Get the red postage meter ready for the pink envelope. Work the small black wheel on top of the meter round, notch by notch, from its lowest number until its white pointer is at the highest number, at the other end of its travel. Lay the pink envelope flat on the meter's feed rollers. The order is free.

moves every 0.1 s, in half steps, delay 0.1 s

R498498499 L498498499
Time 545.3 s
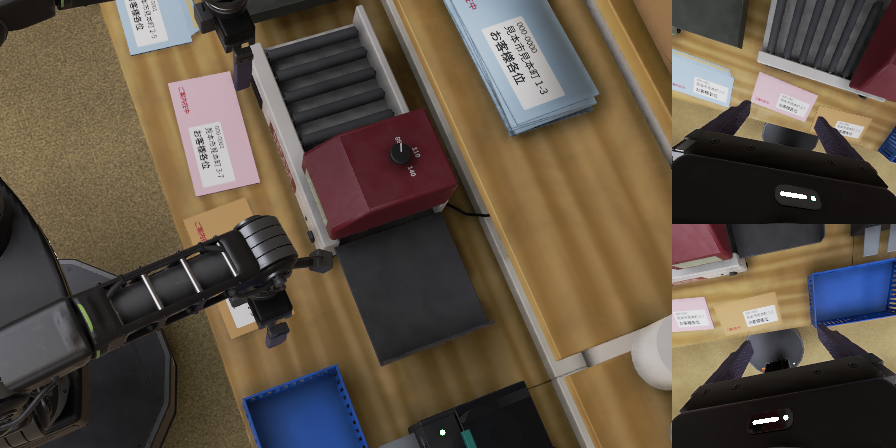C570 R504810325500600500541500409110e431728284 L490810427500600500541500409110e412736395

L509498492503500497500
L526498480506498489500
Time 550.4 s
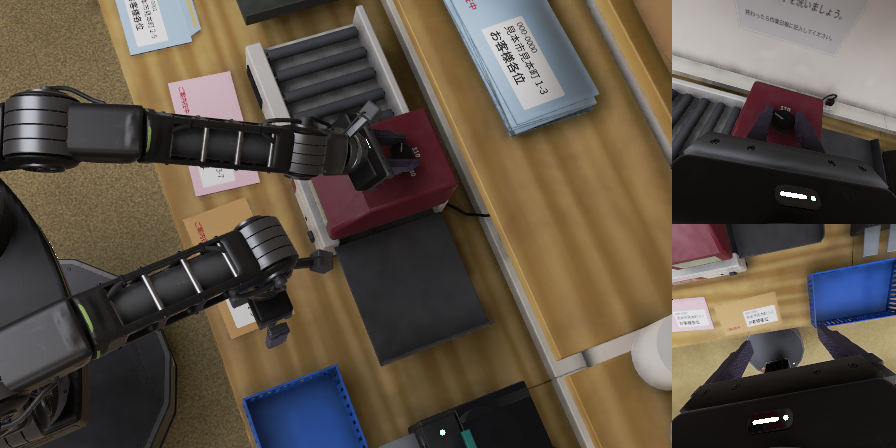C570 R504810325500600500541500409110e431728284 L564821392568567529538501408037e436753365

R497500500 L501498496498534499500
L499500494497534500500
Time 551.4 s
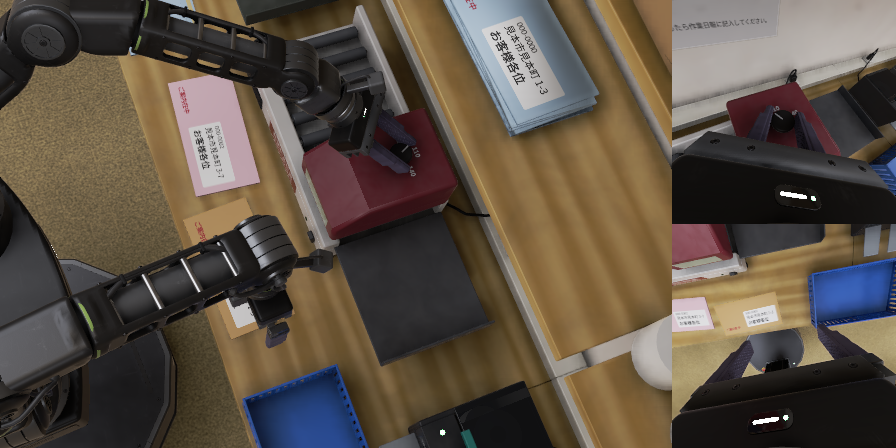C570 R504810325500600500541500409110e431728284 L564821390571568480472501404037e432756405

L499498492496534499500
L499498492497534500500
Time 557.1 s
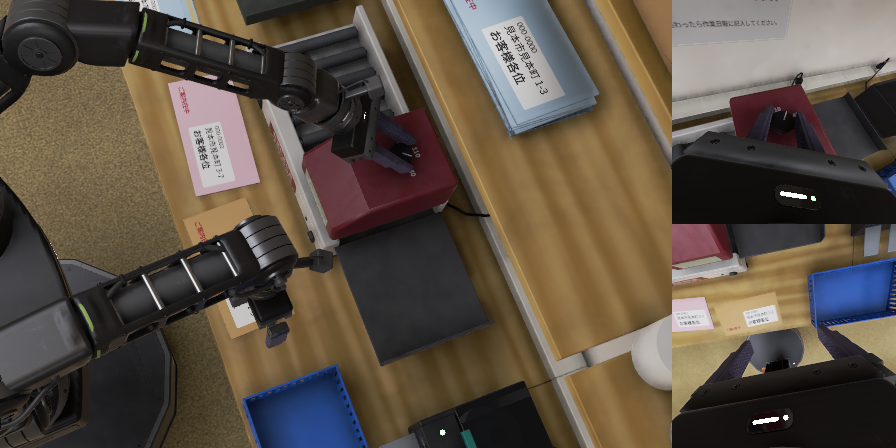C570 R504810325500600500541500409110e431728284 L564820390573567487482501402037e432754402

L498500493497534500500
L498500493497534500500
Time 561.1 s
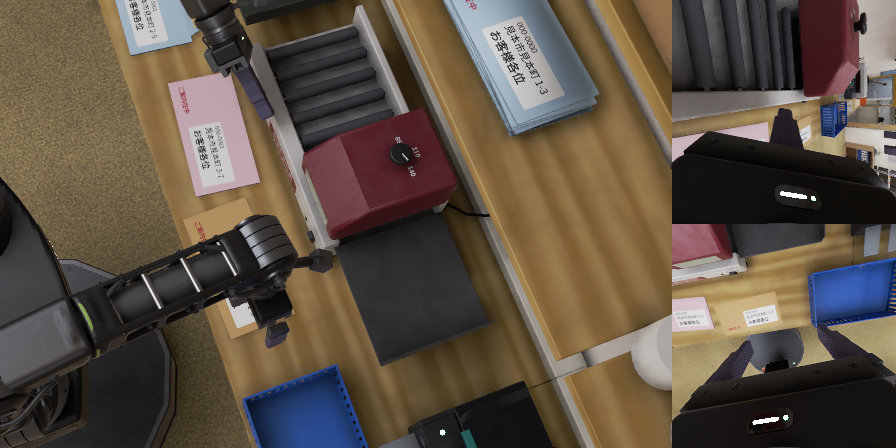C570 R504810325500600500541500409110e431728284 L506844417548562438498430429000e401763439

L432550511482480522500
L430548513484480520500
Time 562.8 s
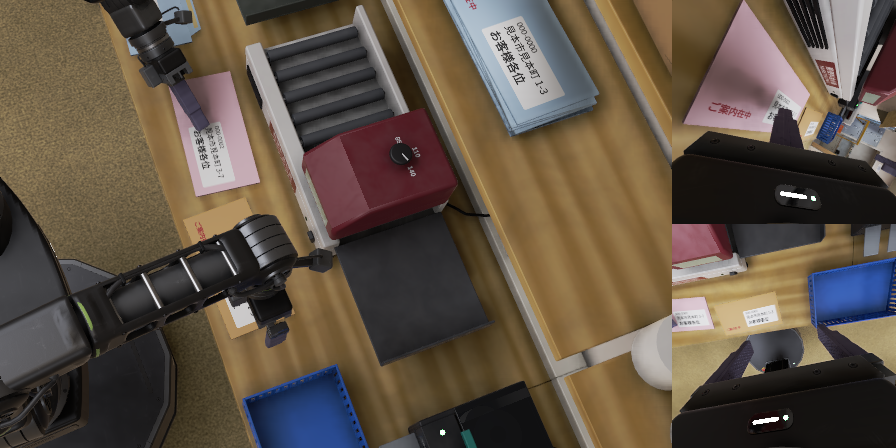C570 R504810325500600500541500409110e431728284 L478867421550560437538420453000e388766444

hold
hold
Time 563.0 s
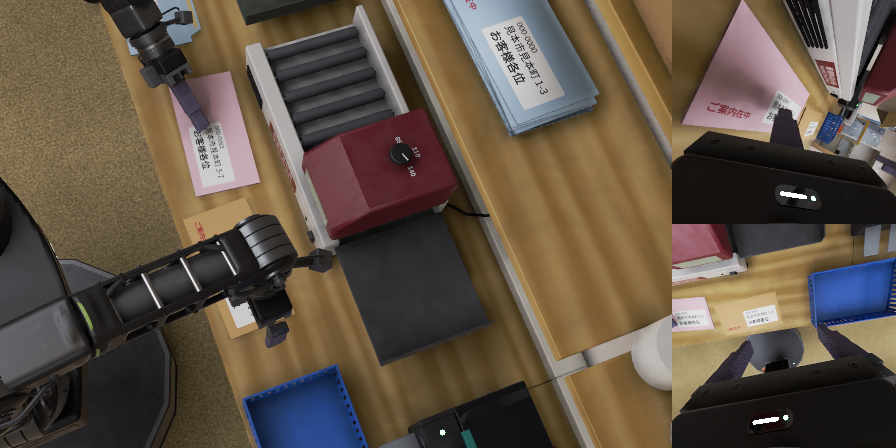C570 R504810325500600500541500409110e431728284 L479867421550560437538420453000e388766444

hold
L502510501
L502520501
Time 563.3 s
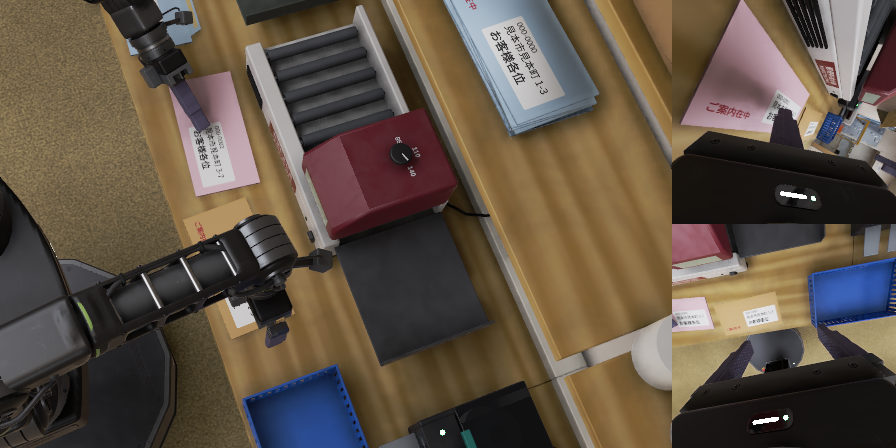C570 R504810325500600500541500409110e431728284 L479867421550560437538420453000e388766444

L500520500
L497516500503500500500
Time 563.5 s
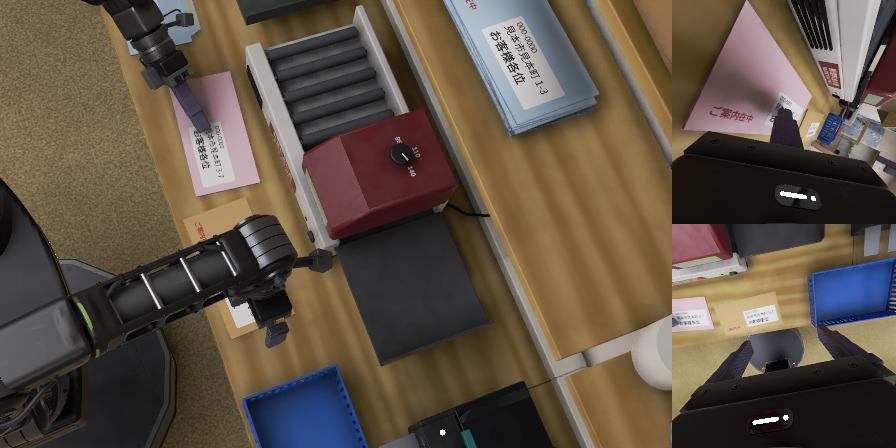C570 R504810325500600500541500409110e431728284 L479869421550560437538420454000e388768445

L478508498
L456506497
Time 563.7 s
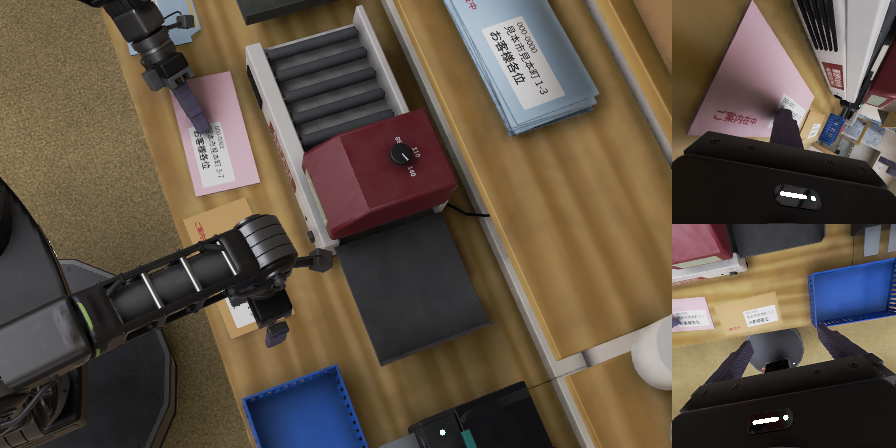C570 R504810325500600500541500409110e431728284 L479871421550560437537420453000e389769446

L444506499
L440506498
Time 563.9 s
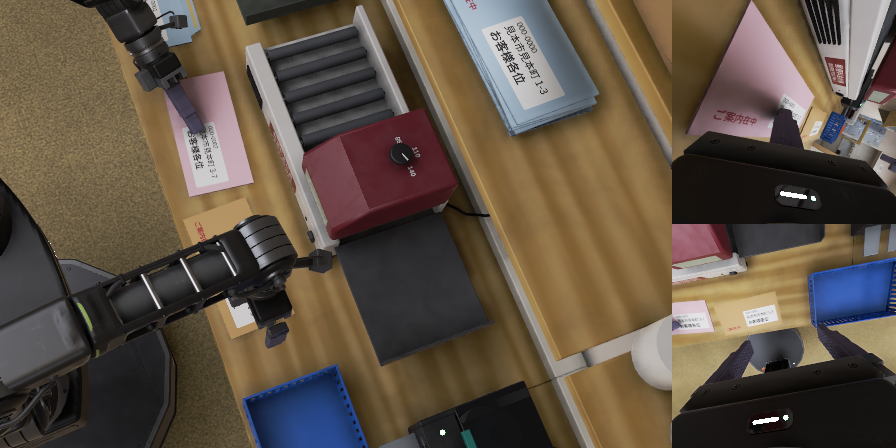C570 R504810325500600500541500409110e431728284 L475871421550560438537420453000e386768445

L437508495
L436508497
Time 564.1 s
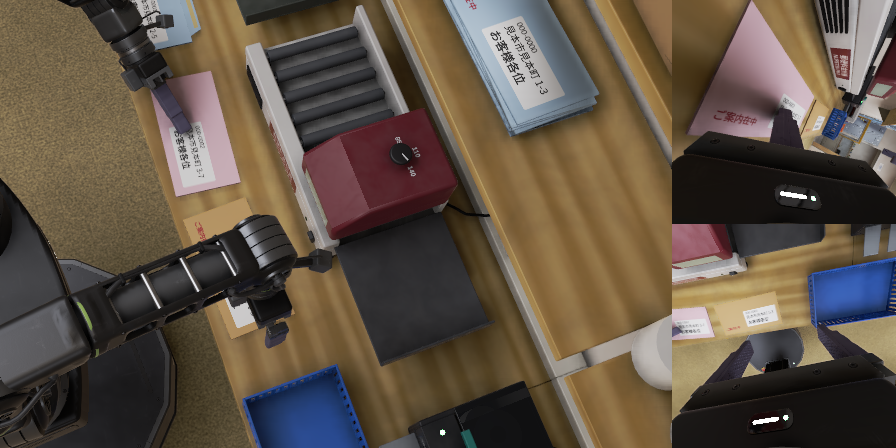C570 R504810325500600500541500409110e431728284 L468871421551560438537420453000e382766444

L441508496
L451506497
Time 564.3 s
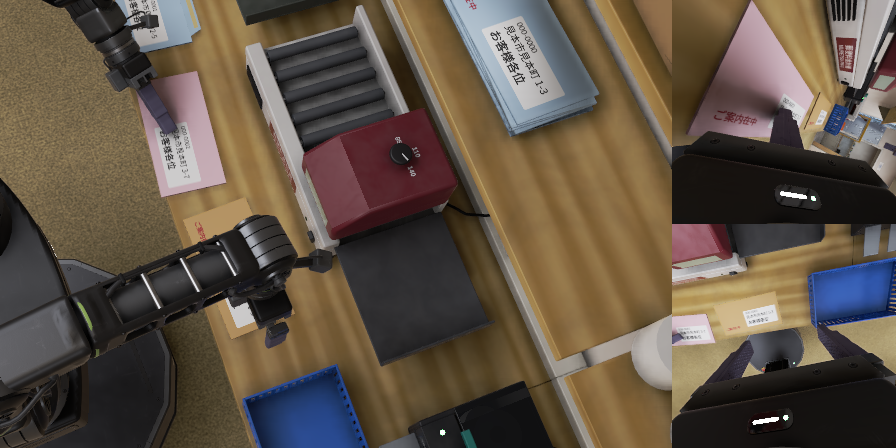C570 R504810325500600500541500409110e431728284 L462871421551559438537420453000e378764443

L470496499
L488484498500500503500
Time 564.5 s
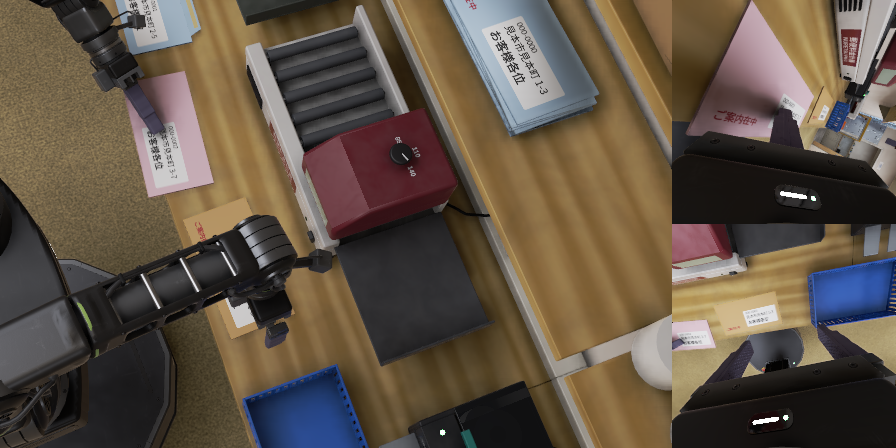C570 R504810325500600500541500409110e431728284 L457871420551559438537420453000e376762442

L494474495497498497500
L489474494494494492500
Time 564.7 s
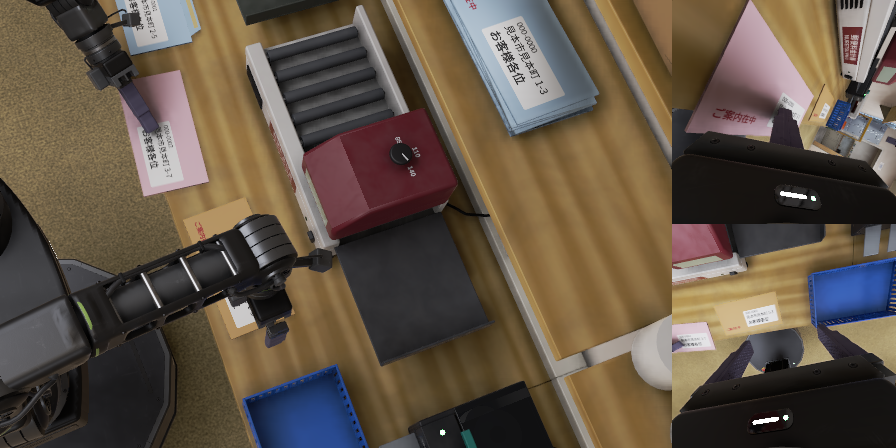C570 R504810325500600500541500409110e431728284 L455869420550560438538420454000e375761441

L481482495489486486500
L475490493484482482510
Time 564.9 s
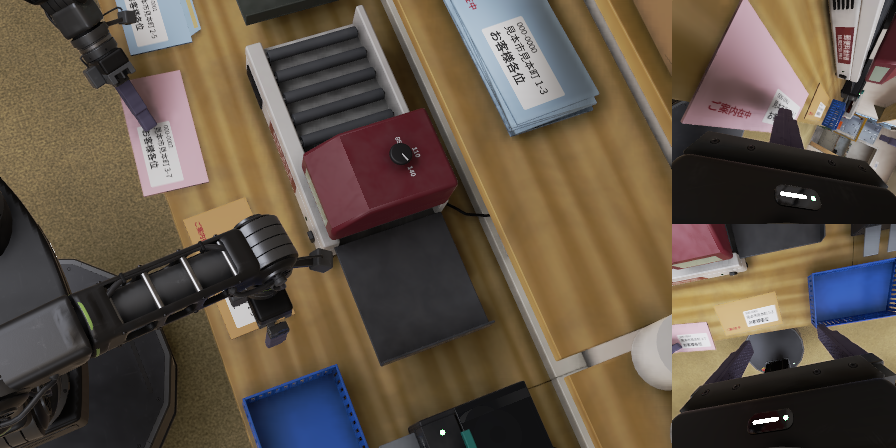C570 R504810325500600500541500409110e431728284 L454867420553557438536418456000e373760440

L475494493484480479508
L477496494485478477515
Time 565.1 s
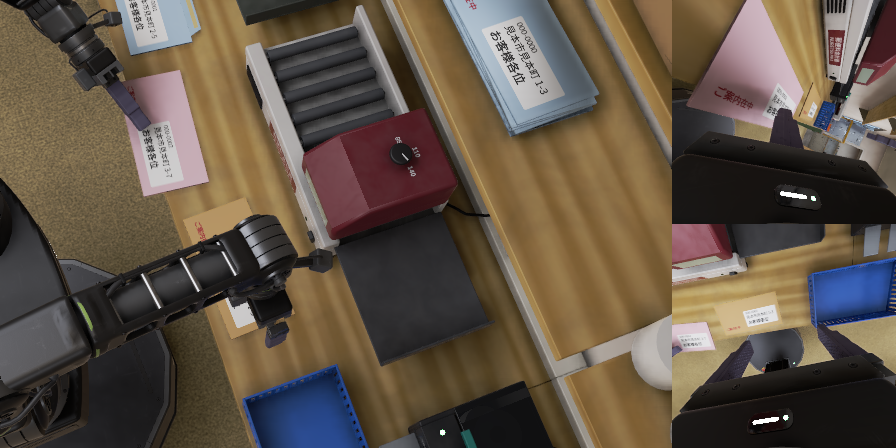C570 R504810325500600500541500409110e431728284 L452866419561549438534413464000e368761441

L477494494485476477500e437542508
L475494495485476477514
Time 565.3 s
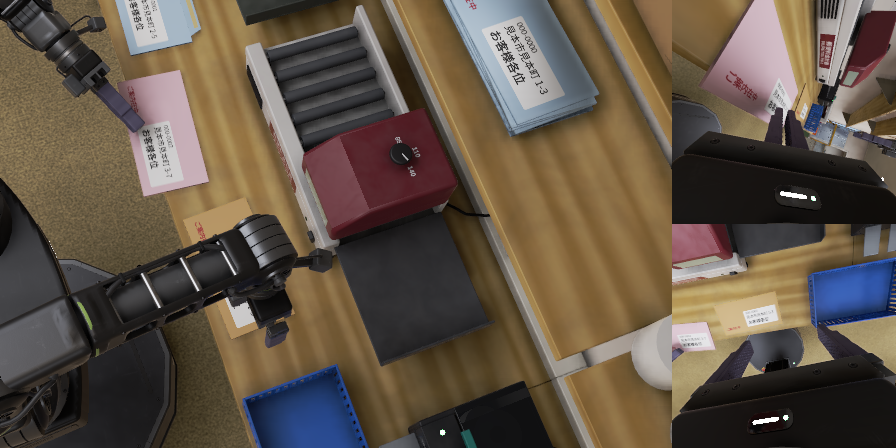C570 R504810325500600500541500409110e431728284 L449865419571540442529408472010e362765442

L475496495485476477500
L477498494486478479524
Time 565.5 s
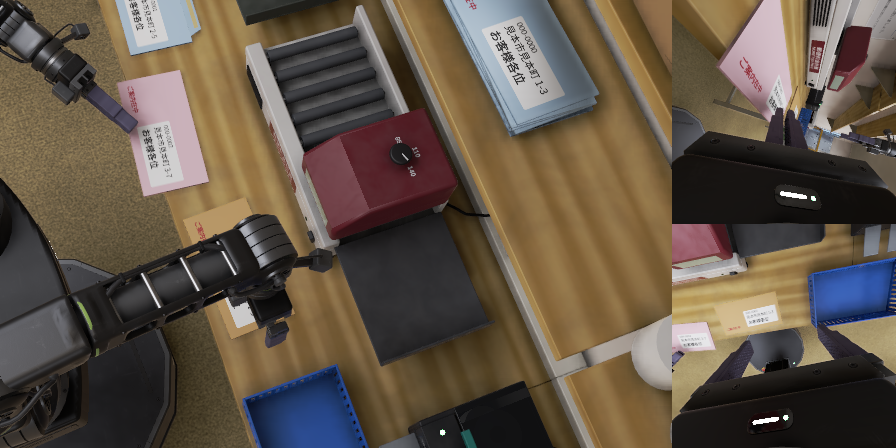C570 R504810325500600500541500409110e431728284 L447865419579530447523405480006e355770442

L477502497488476480500
L478508498487474481500
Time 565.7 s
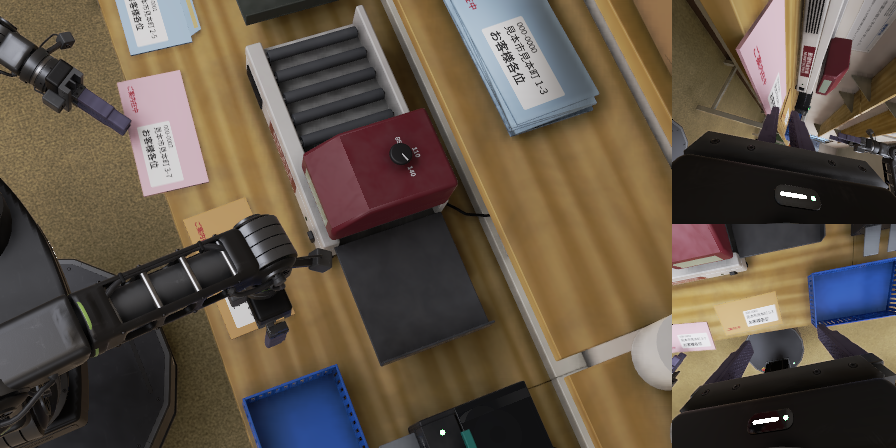C570 R504810325500600500541500409110e431728284 L444865418586521453516402487024e348775442

L481516498487474481500
L485522496490476481500
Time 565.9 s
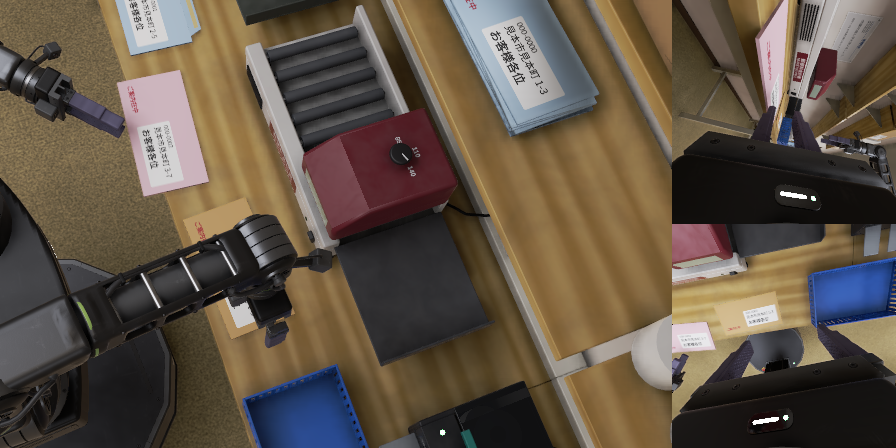C570 R504810325500600500541500409110e431728284 L442865418591512461510401493030e342782442

L491530495494484488500
L498532496497490495500
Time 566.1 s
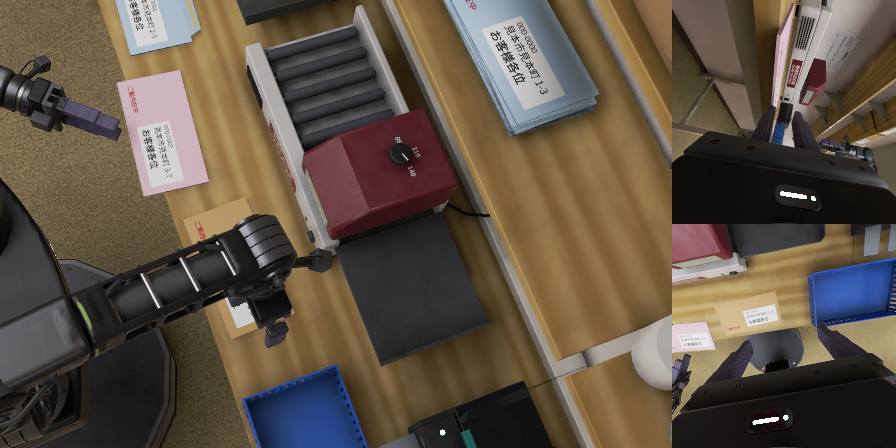C570 R504810325500600500541500409110e432728284 L440868418595503470503400498030e336791441

L501520498
hold
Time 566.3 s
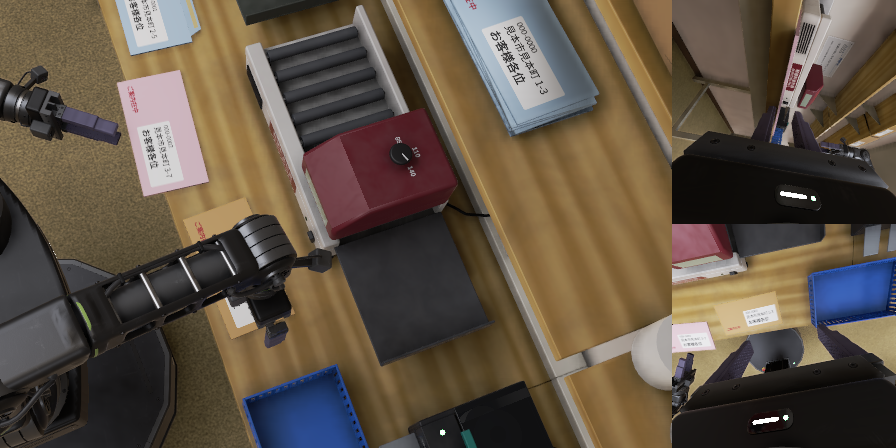C570 R504810325500600500541500409110e431728284 L440872418596500473500400499030e334797440

L500500497500500500500
L500500497
